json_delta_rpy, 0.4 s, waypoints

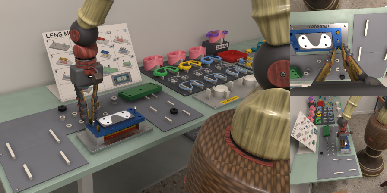R 563 -74 84, 0 0 -100, 52 86 0, 20. Base. Camera 108 604 573, 32 -83 -46, -93 -38 4

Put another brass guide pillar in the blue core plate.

{"arm": {"position": {"x": 10.3, "y": -14.0, "z": 22.7}, "rotation": {"roll": -0.1, "pitch": 0.3, "yaw": 0.3}, "grip": 0.18}, "base": {"forward": 0.5, "left": -0.2, "turn_left": 0.0}}
